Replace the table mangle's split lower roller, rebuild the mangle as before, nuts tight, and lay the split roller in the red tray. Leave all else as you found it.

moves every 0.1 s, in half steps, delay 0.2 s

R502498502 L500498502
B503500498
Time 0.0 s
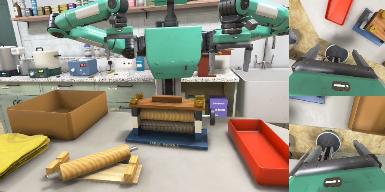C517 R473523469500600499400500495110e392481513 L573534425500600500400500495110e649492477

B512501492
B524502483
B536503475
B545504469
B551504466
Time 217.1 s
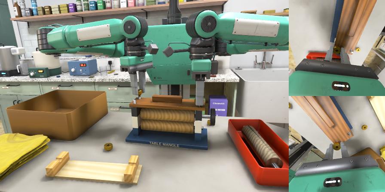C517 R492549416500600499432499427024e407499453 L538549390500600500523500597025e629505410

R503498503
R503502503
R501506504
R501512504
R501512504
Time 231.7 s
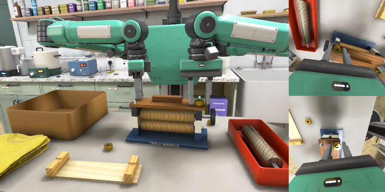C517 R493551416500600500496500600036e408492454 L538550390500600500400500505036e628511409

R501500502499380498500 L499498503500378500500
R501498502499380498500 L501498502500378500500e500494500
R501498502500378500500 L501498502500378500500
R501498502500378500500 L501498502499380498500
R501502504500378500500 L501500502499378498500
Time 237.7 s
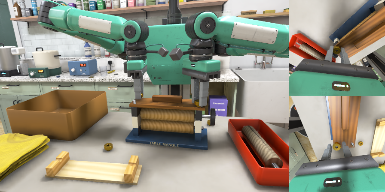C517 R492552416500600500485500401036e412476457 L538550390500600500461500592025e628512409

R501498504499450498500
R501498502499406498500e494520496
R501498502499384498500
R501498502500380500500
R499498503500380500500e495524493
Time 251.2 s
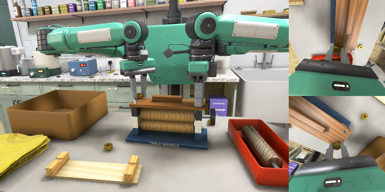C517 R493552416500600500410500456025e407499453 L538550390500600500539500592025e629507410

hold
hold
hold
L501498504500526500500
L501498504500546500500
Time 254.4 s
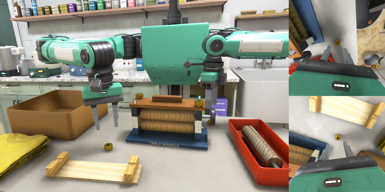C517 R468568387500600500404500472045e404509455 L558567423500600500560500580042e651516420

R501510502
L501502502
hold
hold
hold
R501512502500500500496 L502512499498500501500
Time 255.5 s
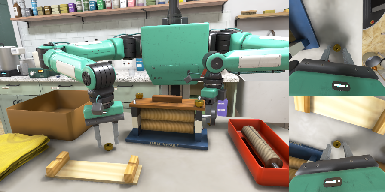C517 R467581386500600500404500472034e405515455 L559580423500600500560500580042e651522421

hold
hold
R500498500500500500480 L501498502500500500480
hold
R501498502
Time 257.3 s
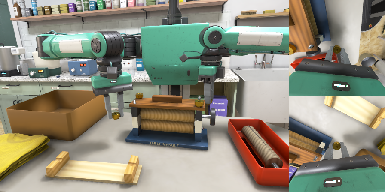C517 R475558393500600500410500457025e405505455 L553556416500600500551500586025e646511417

R545434537500476500500 L464434460500484500500
R541446532500480500500 L468446465498486501500
R530468523502484499500 L479470476498488501500
R520484514502490499500 L486486484500492500500
R509496507500496500500 L493496492
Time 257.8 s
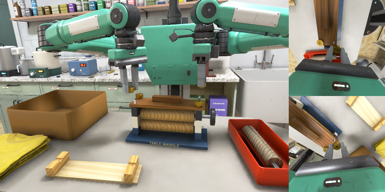C517 R488541402500600500421500439025e409496452 L543539404500600500538500593025e636501413

hold
hold
hold
hold
hold
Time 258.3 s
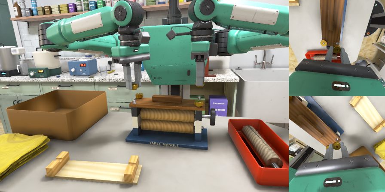C517 R489540403500600500423500436025e411496451 L542538403500600500536500593025e633500412

hold
R499512504 L501514504
R498524505 L501526504
R498530505 L501532504
R499526503 L501528502
R499522503 L501526502
R499520503 L501522502
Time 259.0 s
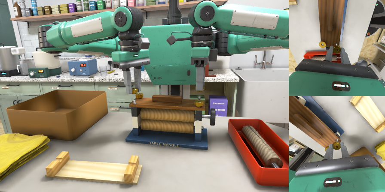C517 R489544403500600500423500436025e410498451 L542543403500600500536500593025e634503412

R501518502e498504501 L499518504
R501516502 L501516504
R499510503 L501510502
R499502504 L501504504
hold
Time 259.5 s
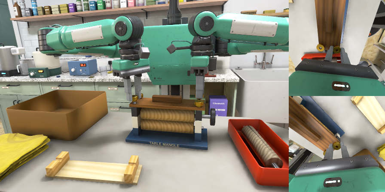C517 R489550403500600500423500436025e409500452 L542549403499600500536501593025e634506412

hold
R499498504500548500500
R501498504501596502500 L501504504500508500500
R502498506501618502500 L501504504500548500500
R504498505501620502500e504488499 L501504504500592500500e497506499
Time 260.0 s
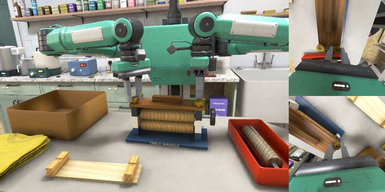C517 R489551403501600500411501455025e409500452 L542549403499600500536501593025e634506412

R504498505503620501500 L501504502500614500500
R503498503503618501500 L501504502500618500500
R505498502503620503500e509486495 L501504502500622500500
R505498502503618503500 L501504502500620500500
R505498502503618501500 L501504502500620500500
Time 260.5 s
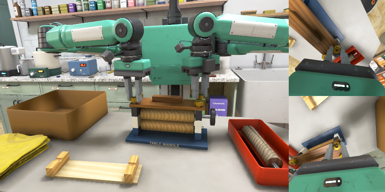C517 R489551403501600500425501567025e410497452 L542549403500600500597500523025e634508411

R504498501503620501500 L501504502500622500500
R504498501503618503500e509482497 L501504502500620500500
R504498501503618503500 L501504502500620500500
R504498499503618501500 L503504501501620502500e500508500
R504498499503620501500 L501504502501622502500
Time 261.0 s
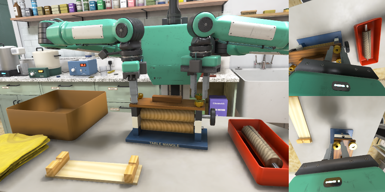C517 R489551403500600499512501599025e410494452 L542549403500600500574500433025e633510411

R504498499503618501500 L501504502500618500500
R504498499503618501500e504484501 L501504502500620500500
R502498499500620500500 L501504502500622500500
R502498499500618500500 L501504502500620500500
R502498499501618502500 L501504502500618500500
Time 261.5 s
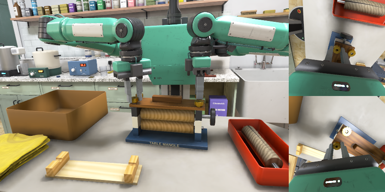C517 R489551402500600500594500535025e411489452 L541549403500600499474499403025e633511411

R502498499501620502500e509476501 L501504502500620500500e500504500
R500498500501618502500 L501504502500620500500
R500498500501618502500 L501504502500620500500
R501498502503620501500 L501504502500620500500
R501498502503618501500 L501504502500620500500
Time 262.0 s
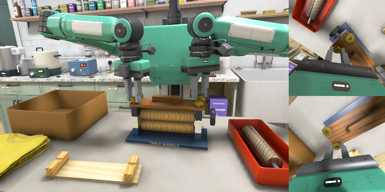C517 R488551402501600500575499434025e412484454 L542549403500600499403500477025e633512411

R501498502503616503500e513474500 L501504502500620500500e505480502
R501498504503610503500 L501504502500620500500
R501498504503572501500 L501504502500620500500e503488501
L501504502500614500500
R501498502503504501500 L501504502500572500500
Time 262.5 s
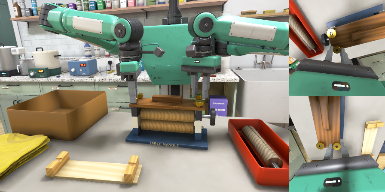C517 R488551403501600499480499402025e413478455 L542549403500600499443500582025e633510411

hold
hold
hold
R501498502502500499510
hold
hold
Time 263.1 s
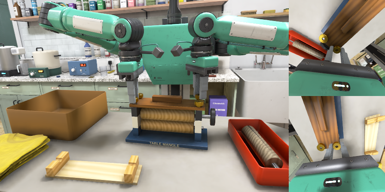C517 R488551403500600500478500402025e413478455 L542549403500600499471501596025e633510411

hold
R501498502500474500500
R501498502500426500500
R501498502499392498500
R503500501499380498500
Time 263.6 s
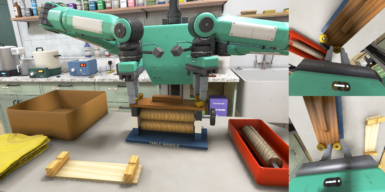C517 R488551403500600500491500400035e413479455 L542549403500600499471501596025e633510411

R503498501497380499500e498520494
R503498501497380499500
R501498502499378498500
R501500502499378498500e498520494
R501500502499380498500 L501504504500502500510
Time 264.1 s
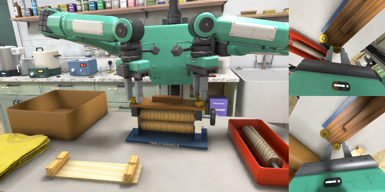C517 R489551403500600500578500437035e412484454 L542549403499600499471501596025e633510411

R501498502499378498500
R501498502499380498500 L501502502500474500500
R501498502499378498500e497516497 L498494501500426500500
R501500504499380498500 L499492503500392500500
R501498502499378496500 L501496502500380500500
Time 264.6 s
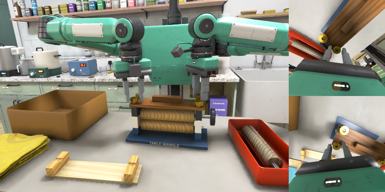C517 R489551403500600500591500542035e411490453 L542550403500600499465500594035e634511411

R501498502499380496500e501516496 L501498502500380500500
R501500502497378499500 L500498500500378500500
R501498502497378499500 L501498502500378500500e498486501
R499498503499380498500 L501498502500378500500
R499498503499380498500e501514496 L501498502500380500500
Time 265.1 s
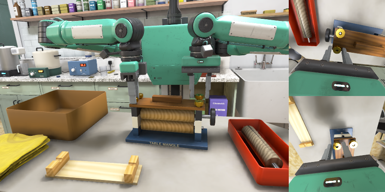C517 R489551403500600500503500600035e410493452 L542549403500600499401500516035e633509411

R501498502499376498500 L501498502500378500500
R501498502499378498500 L501500502500378500500
R501500502499378498500e504514494 L501500502500378500500
R501500502497380499500 L501498502500380500500
R501498502497380499500 L501498502498380501500
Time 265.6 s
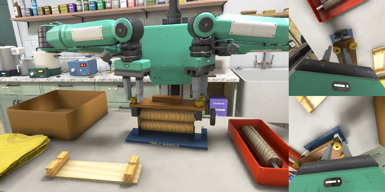C517 R489551403501600501407500537035e410498451 L542549403500600500451500413035e634506412

R501498502499378498500e499510498 L501498502498378501500
R501498502499380498500 L499498503500378500500
R501498502497406499487 L501498502500380500500e498488501
R501500504500452500500 L501498502500378500500
R499498503501512502500 L501498504500378500500
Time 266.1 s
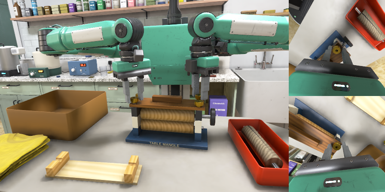C517 R489551402501600500418501443035e410500451 L542549403500600500546500411035e634504412

R499498503501568502500 L501498504500376500500
R499498503501602502495 L501498502500378500500e496484501
R501498504501614502500 L499498503500378500500
R501498504501612502500e504488499 L499498503500380500500
R501498504501614502500 L501498502500378500500
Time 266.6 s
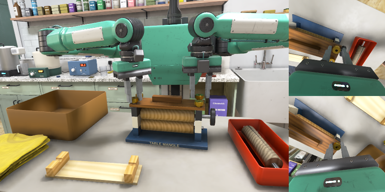C517 R489551402500600500408500462025e410500451 L542549403500600500600500503035e634501412

R501498504501614502500 L501498502500378500500
R501498504501614502500e506490498 L503498503500378500500
R503498503501614502500 L501498504500406500487
R503498503501614502500e506488498 L501498502500452500500
R503498503503614501500 L501498502500512500500
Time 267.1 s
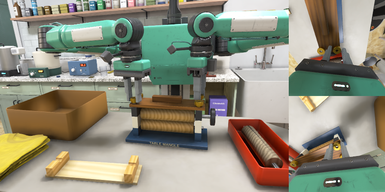C517 R489551402500600500420500560025e410497452 L542549403500600500543501590035e635497413

R503498503503614501500e506486498 L501498502500574500500
R505498502501614502500 L501498502500610500496
R505498502501614502500 L501498502500620500500
R504498501500614500500e506486500 L501498502500622500500e497512497
R504498501500612500500 L501498502500620500500
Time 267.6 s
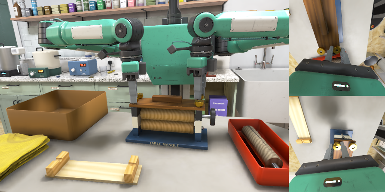C517 R489551403500600500511500599025e410493452 L542549403500600500563500577025e634498413

R504498501501614502500 L501498502500622500500
R504498501501616502500 L501500502500624500500
R504498501500616500500e506484500 L501498502500624500500e499510498
R504500499500612500500 L501498504500620500500
R504500499501612502500 L501498504500620500500
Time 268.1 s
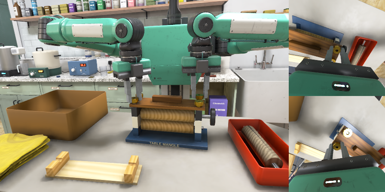C517 R489551403500600500595500531025e411489453 L542549403500600499594500467025e634502412

R504498499501614502500 L503498501500620500500
R504498499501616502500e508480499 L503498501500624500500
R502498499499614503500 L503498501500622500500
R502498499501612502500 L503498501500620500500
R503498501501616502500 L503498501500622500500e497506499
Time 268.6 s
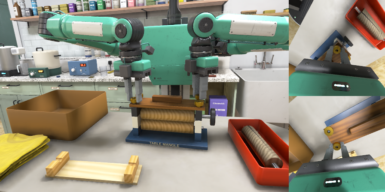C517 R489551403501600501581500442025e412485454 L542549403500600499523499403025e634505412

R503498501501614502500 L503498501500622500500
R503498501501614504500 L503498501500624500500
R503498501503590501500 L503500501500622500500
R503498501503546501500 L503500501500622500500
Re508494497 L503498501500596500500
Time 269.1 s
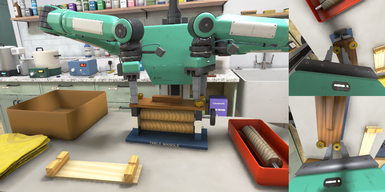C517 R489551403500600499492500400025e413480454 L542549403499600500423499436025e634507412

L503498501500548500500
hold
L503498501499502498500
hold
hold
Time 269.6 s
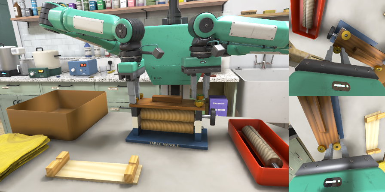C517 R489551403500600500472500404025e414478455 L542549403499600500400499495025e634509411

L501500502500548500500e500496500
L501500502500598500500
L501500502500618500500
L501500502500622500500
L501500502500622500500
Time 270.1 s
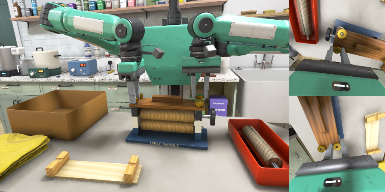C517 R489551403500600500472500404025e414478455 L542549403500600500404500529025e633509411

L501500502500614500500
L501500502500572500500e497502499
L501500502501530502500
hold
hold
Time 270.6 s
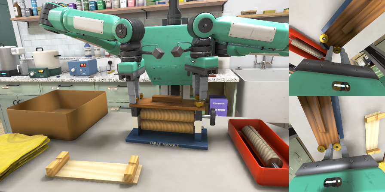C517 R489551403500600500472500404025e414478455 L542550403500600500471500596025e633510411

R503498501500500500510
hold
hold
hold
R501500502499492498500
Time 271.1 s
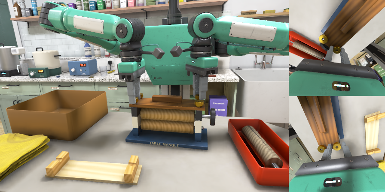C517 R489551403500600500471500404035e414478454 L542550403500600500472500596025e633511411

R501498502499450498500
R499498503499406498500
R499498503499384498500
R499500503499378498500e497524492
R501498502497378499500
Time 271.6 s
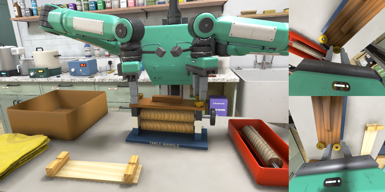C517 R489551403501600500516500401035e412482454 L542550403500600500472500596025e633511411

R501498502497378499500
R499498503499380498500e498520494
R501498502499378498500 L501498502500500500510
R501498502497378499500
R501500502497380499500e500520494 L501498502500492500500
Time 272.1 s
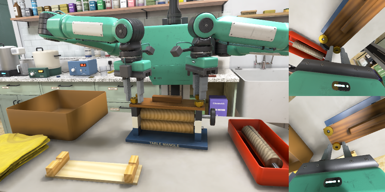C517 R489551403501600501596500471035e411487453 L542550403500600500472500596029e633511411

R501498502499380498500 L501498502500450500500
R501498502499378498500 L501498502500406500500
R499500503499378498500e499518496 L501498502500384500500
R501498502499378498500 L501498502500380500500
R501498504499378498500 L501498502500378500500
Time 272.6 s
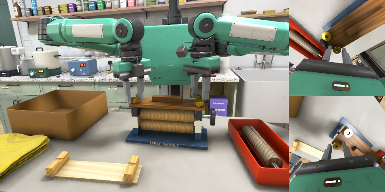C517 R489551403500600500576500564035e410491452 L542550403500600500441500581035e633510411

R501498504499380498500e499516496 L501498502500378500500e500488500
R499498503497380499500 L501498502500380500500
R499498503497380499500 L501498504500380500500
R501500502499380498500e502516495 L499500504500380500500
R501500502499378498500 L499498503500378500500
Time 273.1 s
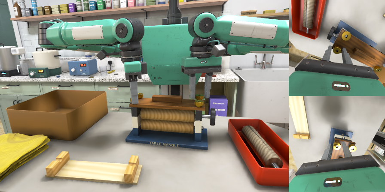C517 R489551403500600500476500597035e410495452 L542549403500600500401500483035e634508411

R501498502499378498500e499512498 L501498502500378500500
R501498502499378498500 L501498502500378500500
R501498502499378498500 L501498502500378500500e498486501
R501498502499380498500 L501498502500380500500
R499498503497378499500e503506497 L501498502500378500500
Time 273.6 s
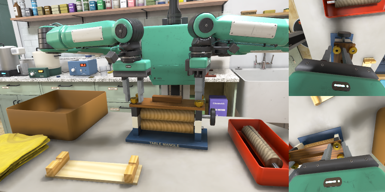C517 R489551403501600500402501522035e409499452 L542550403500600500471500404035e634506412

R501500502497386499487 L501500502500376500500
R501498502500426500500 L501498502500378500500
R501498502500480500500 L501498502500378500500
R501498502500544500500 L501498502500378500500e496484501
R501498502501594502496 L501498502500378500500
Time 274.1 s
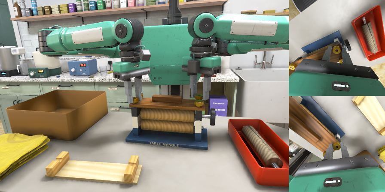C517 R489551403500600500426501432025e410501451 L542550403500600500572500431035e634504412

R501498502501618502500 L501498502500378500500
R501498502501622502500e504488499 L501498502500378500500
R501498502501622502500 L501498502500378500500
R501498502501622502500 L501498504500378500500
R501498502501620502500e506490498 L501500502500380500500
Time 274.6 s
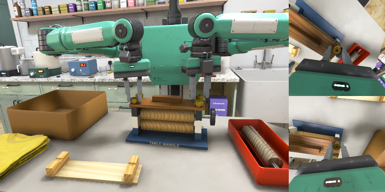C517 R489551403501600500401501514025e409498452 L542549403499600500590501544035e635499413

R501498502503622503500 L501498502500386500487
R501498502503620503500 L501498502502428499500
R501498502501622502500e508486497 L501498502500480500500
R503498501501622502500 L501498502500546500500
R503498501501622502500 L501498502500594500500e499506498
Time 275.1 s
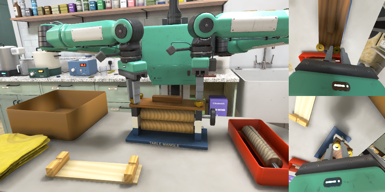C517 R489551403501600500467500595025e410495452 L542550403500600500524500597025e634498413

R503498501501622502500 L501498502500618500496
R503498501503620501500e506480500 L501500502500620500500
R503498501503622501500 L501500502500622500500
R503498501503622501500 L501500502500622500500
R503498501501622502500 L501498502500624500500
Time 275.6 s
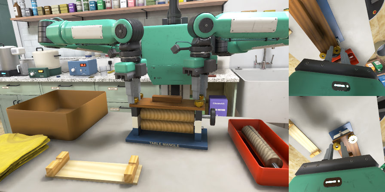C517 R489551403501600500570500572025e410491453 L542550403500600500590500543025e634500412

R503498501501620502500 L501498502500620500500
R503498501501620502500e508480499 L501498502500620500500e499508498
R503498501501622502500 L501498502500622500500
R503498501501622504500 L501498502500620500500
R503498501503622503500 L501498502500620500500
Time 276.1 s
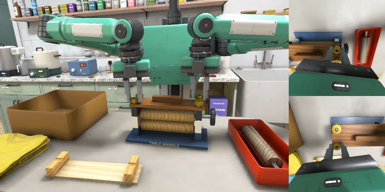C517 R489552403501600500595499469025e411486454 L542550403500600500578500438025e634503412

R503498501503622501500e511478500 L501498502501622502500
R503498501501620502500 L501498502501622502500e500506500
R503498501501622504500 L501498502500622500500
R503498501501614502500 L501500502500622500500
R503498501501574502500 L501500502500624500500
